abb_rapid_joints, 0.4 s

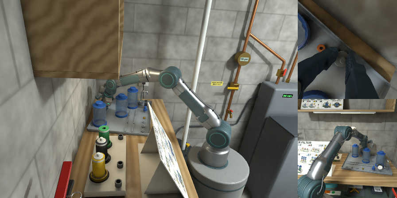R joints 0 44 69 1 40 132, 815 4 33, 44 2 -90, 66 -68 32, 24. Torso joints 61. Base. Camera 51 1014 720, 34 -84 -42, -91 -40 7
MoveAbsJ [0.0,44.2,69.0,1.4,40.2,131.9], vmax, fine, tool0;
g_MoveTo 23.6;
Set_torso [60.9];
Set_base [0.0,0.0,0.0];

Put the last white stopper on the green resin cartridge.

MoveAbsJ [-0.1,44.4,68.6,0.8,40.8,132.3], vmax, fine, tool0;
g_MoveTo 13.6;
Set_base [0.2,0.1,0.0];
